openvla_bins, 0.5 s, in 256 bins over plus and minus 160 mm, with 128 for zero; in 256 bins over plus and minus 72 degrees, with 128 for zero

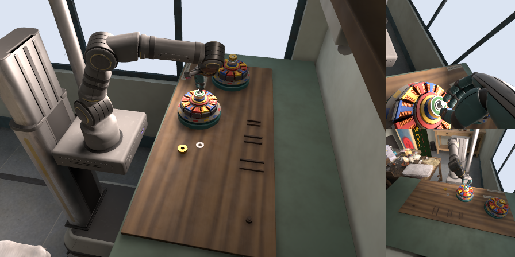R 25 -147 1033, 0 72 69, -20 -68 71, 9, tips 12 28 102, 19 49 103, 5 49 102. Base. Camera 765, 0 -72 -69

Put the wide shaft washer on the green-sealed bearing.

128 156 101 128 123 123 61 128 124 130 129 134 130 128 133 130 128 128 128
